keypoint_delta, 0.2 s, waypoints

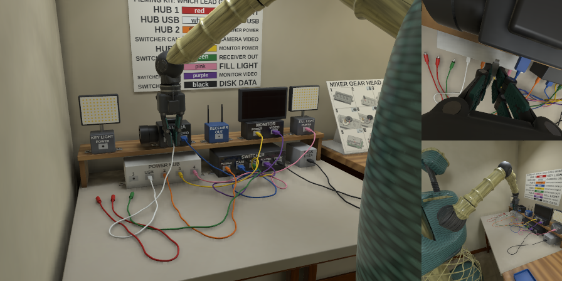R -125 275 1036, 0 100 0, 95 0 30, 12. Base. Camera 431, 0 26 97, 100 1 0

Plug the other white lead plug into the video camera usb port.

R492500511511500503488500496 B500500500
